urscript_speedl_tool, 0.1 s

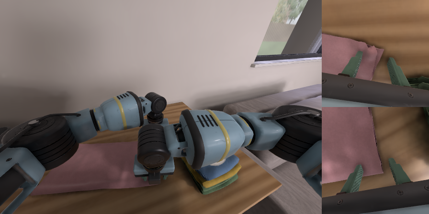R -21 400 206, -1 98 18, 100 0 7, 58. L -24 402 360, 0 100 -6, 100 1 8, 56. Base. Head 0 30. Camera 1182, 0 50 87, 100 0 0

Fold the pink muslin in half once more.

speedl(in_tool([-0.004, -0.001, 0.013, 0.00, 0.00, 0.00]), a=5) # right
rq_move(121) # right
speedl(in_tool([0.001, -0.007, 0.014, 0.00, 0.00, 0.00]), a=5) # left
rq_move(125) # left
set_base([0.000, 0.000, 0.00])
set_head([0.00, 0.00])
